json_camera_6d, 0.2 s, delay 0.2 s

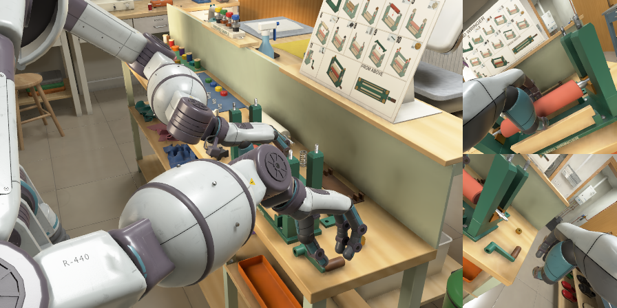R 189 184 876, 25 90 37, 88 -37 31, 25, tips 21 35 153, 30 80 155, 5 80 154. L 98 38 1153, 38 74 56, -84 53 -13, 45, tips 21 -25 153, 30 -91 154, 6 -91 155. Base. Camera 672, -4 -88 -47
{"right": {"position": [0.189, 0.184, 0.876], "rotation": [-0.411, -0.244, 0.878, 0.876, -0.372, 0.306], "gripper": 0.025, "thumb": [0.021, 0.035, 0.153], "index": [0.030, 0.080, 0.155], "middle": [0.005, 0.080, 0.154]}, "left": {"position": [0.098, 0.038, 1.153], "rotation": [0.391, 0.418, -0.820, -0.839, 0.529, -0.130], "gripper": 0.045, "thumb": [0.021, -0.025, 0.153], "index": [0.030, -0.091, 0.154], "middle": [0.006, -0.091, 0.155]}, "base": [0.000, 0.000, 0.000]}

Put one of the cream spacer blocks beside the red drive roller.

{"right": {"position": [0.190, 0.184, 0.876], "rotation": [-0.411, -0.244, 0.878, 0.876, -0.373, 0.306], "gripper": 0.025, "thumb": [0.022, 0.035, 0.154], "index": [0.030, 0.080, 0.154], "middle": [0.005, 0.080, 0.154]}, "left": {"position": [0.083, -0.030, 1.139], "rotation": [0.234, 0.564, -0.792, -0.925, 0.379, -0.004], "gripper": 0.048, "thumb": [0.021, -0.024, 0.153], "index": [0.030, -0.092, 0.154], "middle": [0.006, -0.092, 0.155]}, "base": [0.000, 0.000, 0.000]}
